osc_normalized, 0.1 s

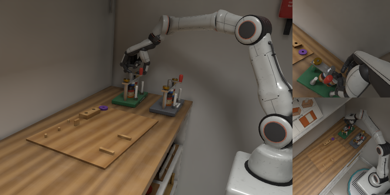R 736 -165 983, 0 0 -100, 99 17 0, 9, tips 24 45 154, 25 89 157, 9 61 105, -14 57 93, -31 56 82. Base. Camera 168 930 1276, 39 -87 -31, -90 -43 9

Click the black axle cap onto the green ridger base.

[0.004, 0.001, 0.019, 0.000, 0.000, 0.000, 0.87, 0.000, 0.000, 0.000, 0.000, 0.000, 0.000, 0.000, 0.000, 0.000, 0.000, 0.000, 0.000, 0.000, 0.000, 0.000, 0.000, 0.000, 0.000]
